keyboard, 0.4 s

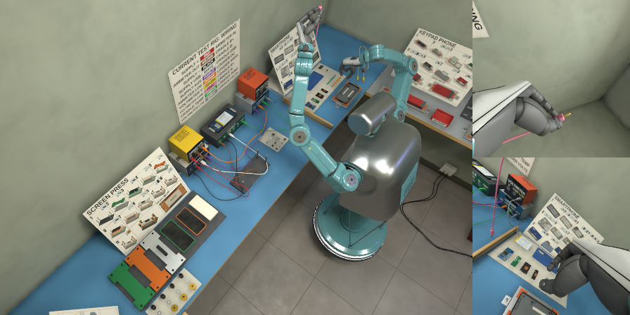R 581 1251 1308, -2 100 -3, -72 1 69, 11, tips 15 29 124, 15 65 125, 6 44 74. L 316 770 1162, 63 -61 47, 60 0 -80, 1, tips 16 -34 125, 16 -55 126, 6 -46 63. Base. Camera 1474, -1 85 53, 100 1 0

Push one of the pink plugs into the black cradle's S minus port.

R> x1 L> x1
